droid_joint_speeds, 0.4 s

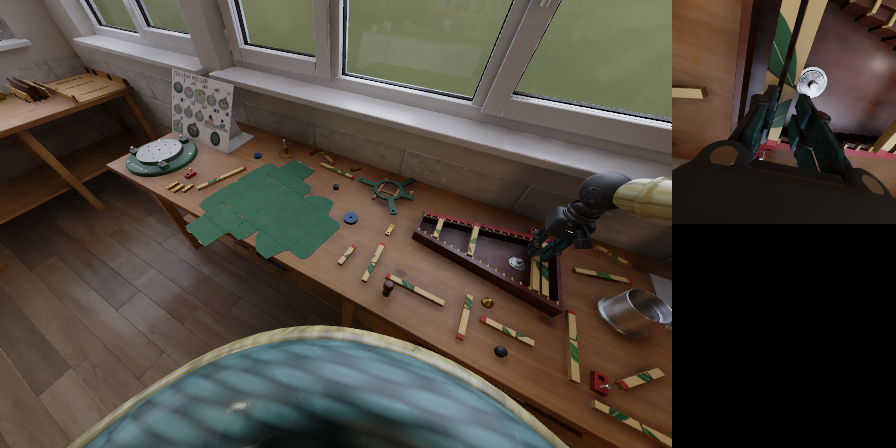R joints 132 59 26 106 -76 -60 -133, 679 -465 798, 0 0 -100, 25 97 -1, 25. Torso joints 549. Base. Head 15 49. Camera 125 19 1394, 63 17 -76, 26 -97 0

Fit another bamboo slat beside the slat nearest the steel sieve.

[0.19, 0.11, -0.09, 0.13, -0.04, -0.09, 0.02, 0.72, 0.000, 0.000, 0.000, 0.000, 0.00, 0.00]
